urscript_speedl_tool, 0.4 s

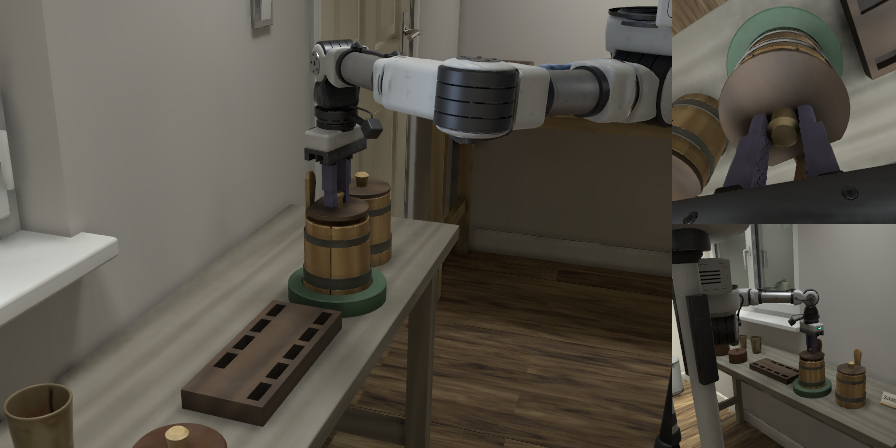R 1 432 1284, 1 100 1, -58 1 -81, 25. Base. Camera 613, 0 35 94, 100 0 0

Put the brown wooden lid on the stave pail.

speedl(in_tool([-0.001, 0.000, 0.020, 0.00, 0.00, 0.00]), a=5)
rq_move(255)
set_base([0.000, 0.000, 0.000])
